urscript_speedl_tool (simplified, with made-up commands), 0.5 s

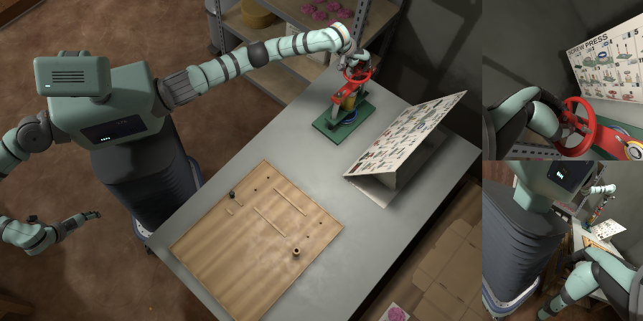R -611 1301 436, -7 96 26, 86 -7 51, 81, tips 13 -10 103, 18 89 104, 3 90 105. L 335 1137 908, 3 100 1, -98 3 -21, 20, tips 13 -24 104, 17 -56 105, 4 -57 105. Base. Camera 1447, -5 89 45, 100 6 0

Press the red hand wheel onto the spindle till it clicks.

right: speedl(in_tool([-0.001, 0.001, 0.000, 0.00, 0.00, 0.00]), a=5)
right: rq_move(0)
right: set_thumb([0.000, 0.000, 0.000])
right: set_index([0.000, 0.000, 0.000])
right: set_middle([0.000, 0.000, 0.000])
left: speedl(in_tool([0.000, -0.002, -0.015, 0.00, 0.00, 0.00]), a=5)
left: rq_move(240)
left: set_thumb([0.000, 0.000, 0.000])
left: set_index([0.000, 0.000, 0.000])
left: set_middle([0.000, 0.000, 0.000])
set_base([0.000, 0.000, 0.000])
